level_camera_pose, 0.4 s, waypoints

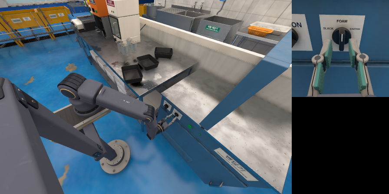R 215 707 376, 79 1 62, 62 -6 -78, 29. Camera 1402, 0 77 64, 100 0 0
R554677344579501562562494422029

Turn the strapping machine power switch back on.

R542677347579500562558467426029
